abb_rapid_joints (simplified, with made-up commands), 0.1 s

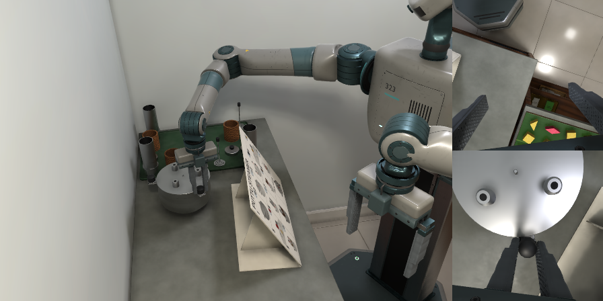R joints 81 61 -92 100 -97 81 145, 584 -408 132, 0 0 -100, -97 26 0, 27. L joints 114 47 -96 109 -71 96 -118, 548 251 398, 0 0 -100, 0 100 0, 128. Torso joints 753. Base. Camera 1094 558 1050, -44 -69 -58, -82 57 -5
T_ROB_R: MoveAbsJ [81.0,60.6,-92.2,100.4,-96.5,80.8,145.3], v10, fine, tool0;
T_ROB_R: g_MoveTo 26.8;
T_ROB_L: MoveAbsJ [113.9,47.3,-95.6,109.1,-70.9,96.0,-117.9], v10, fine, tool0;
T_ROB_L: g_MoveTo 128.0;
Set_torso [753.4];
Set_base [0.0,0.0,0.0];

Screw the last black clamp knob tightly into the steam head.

T_ROB_R: MoveAbsJ [81.0,60.7,-92.2,100.5,-96.5,80.8,146.5], v10, fine, tool0;
T_ROB_R: g_MoveTo 0.0;
Set_base [-0.1,0.0,0.0];
